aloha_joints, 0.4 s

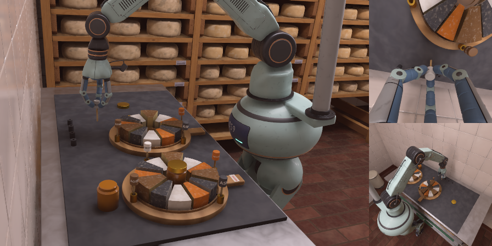R joints 9 38 86 1 48 -82, 556 -92 934, 3 -1 -100, 31 95 0, 14, tips 0 -15 146, 12 7 146, -13 8 146. Torso joints 293. Base. Camera 699 1047 1359, -34 -85 -39, -94 34 8
[0.157, 0.660, 1.504, 0.016, 0.834, -1.424, 0.10, 0.000, -0.015, 0.146, 0.012, 0.007, 0.146, -0.013, 0.008, 0.146, 0.293, 0.000, 0.000, 0.000]

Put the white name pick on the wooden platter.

[0.302, 0.469, 1.862, 0.033, 0.659, -1.584, 0.00, 0.000, -0.003, 0.140, -0.003, -0.001, 0.137, 0.003, -0.001, 0.137, 0.293, 0.000, 0.000, 0.000]
